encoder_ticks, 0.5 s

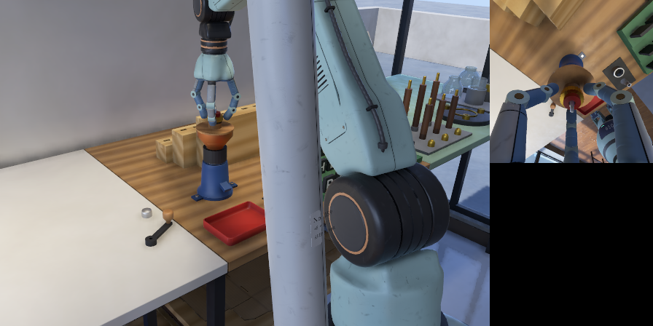R joints 14 22 79 2 69 150, 516 -130 208, -1 0 -100, -96 -27 1, 45, tips 0 -31 147, 26 15 147, -26 15 147. Torso joints 190. Base. Camera -306 468 552, 69 -59 -42, -64 -77 3
2211,2302,2942,2076,2833,3750,45,0,-31,147,26,15,147,-26,15,147,190,0,0,2048

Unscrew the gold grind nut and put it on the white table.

2211,2303,2941,2077,2834,3952,45,0,-31,147,26,15,147,-26,15,147,190,0,0,2048
